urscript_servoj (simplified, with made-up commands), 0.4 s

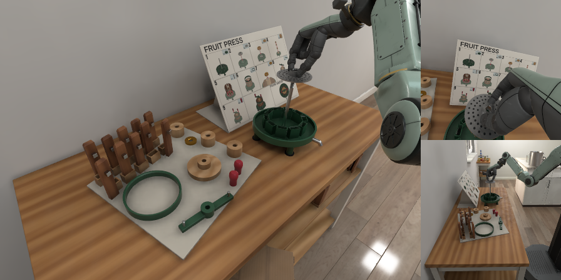R joints 51 31 93 30 -94 -10, 578 -392 254, 14 29 -94, 91 -41 1, 11, tips 21 36 149, 21 79 150, 8 54 76, -13 52 67. Torso joints 696. Base. Camera 231 245 518, 60 -51 -61, -66 -75 -1
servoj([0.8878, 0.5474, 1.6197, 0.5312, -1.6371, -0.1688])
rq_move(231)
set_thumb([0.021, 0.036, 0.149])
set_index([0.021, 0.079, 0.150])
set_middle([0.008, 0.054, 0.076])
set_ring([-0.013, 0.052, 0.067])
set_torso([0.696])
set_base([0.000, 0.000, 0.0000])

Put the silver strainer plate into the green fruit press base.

servoj([0.8883, 0.5243, 1.5866, 0.5311, -1.5888, -0.1971])
rq_move(255)
set_thumb([0.024, 0.054, 0.143])
set_index([0.023, 0.061, 0.145])
set_base([0.000, 0.000, 0.0004])
